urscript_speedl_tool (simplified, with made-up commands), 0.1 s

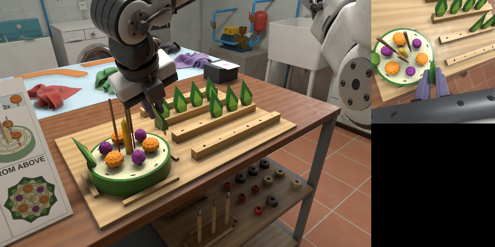R -72 242 486, 7 88 47, 83 -31 47, 11. Base. Camera 1273, -2 50 87, 100 3 0

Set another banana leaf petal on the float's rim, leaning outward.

speedl(in_tool([0.029, -0.212, -0.066, 0.41, 0.27, -0.90]), a=5)
rq_move(255)
set_base([0.000, 0.000, 0.00])
